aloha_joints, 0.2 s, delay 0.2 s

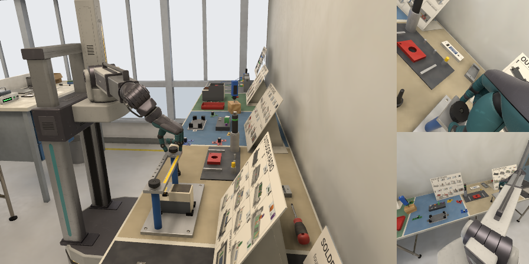R joints 55 91 175 34 -76 -69, 530 -503 169, -1 0 -100, 98 18 -1, 19, tips 15 20 121, 16 73 123, 6 36 86, -8 31 78, -18 32 70. Torso joints 678. Base. Camera 771 -1476 587, -14 93 -34, 99 14 -3
[0.961, 1.588, 0.175, 0.591, -1.334, -1.204, 0.21, 0.015, 0.020, 0.121, 0.016, 0.073, 0.123, 0.006, 0.036, 0.086, -0.008, 0.031, 0.078, -0.018, 0.032, 0.070, 0.678, 0.000, 0.000, 0.000]

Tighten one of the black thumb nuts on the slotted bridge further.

[0.961, 1.588, 0.175, 0.591, -1.334, -1.204, 0.10, 0.015, 0.028, 0.122, 0.015, 0.066, 0.123, 0.006, 0.036, 0.088, -0.008, 0.031, 0.077, -0.018, 0.032, 0.071, 0.678, 0.000, 0.000, 0.000]
